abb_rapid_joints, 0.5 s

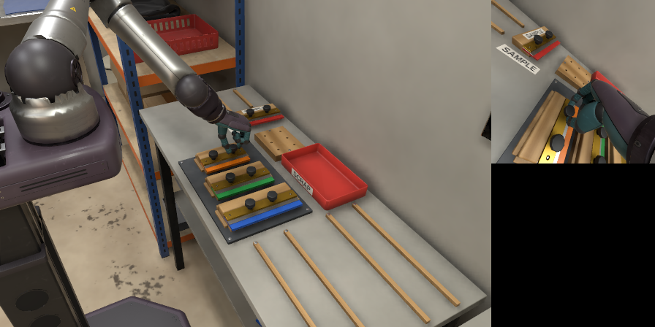R joints -66 77 -52 123 151 41 -92, 467 101 905, 0 0 -100, 100 0 0, 10, tips 10 28 124, 19 61 125, 7 45 69, -10 42 62, -21 41 56. Torso joints 837. Base. Camera 76 -731 1552, 36 71 -61, 89 -46 0
MoveAbsJ [-66.3,77.5,-52.5,122.9,150.6,40.7,-92.1], vmax, fine, tool0;
g_MoveTo 10.2;
Set_thumb [10.2,28.1,124.4];
Set_index [19.2,61.5,125.0];
Set_middle [6.9,45.2,69.3];
Set_ring [-10.0,41.8,62.3];
Set_little [-21.2,40.9,55.7];
Set_torso [837.0];
Set_base [0.0,0.0,0.0];

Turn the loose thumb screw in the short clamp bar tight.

MoveAbsJ [-66.4,77.5,-52.4,122.9,150.7,40.6,-92.0], vmax, fine, tool0;
g_MoveTo 18.2;
Set_thumb [14.3,23.1,124.5];
Set_index [16.8,67.9,125.0];
Set_middle [6.9,45.1,68.9];
Set_ring [-10.0,41.8,61.9];
Set_little [-21.3,40.9,55.3];
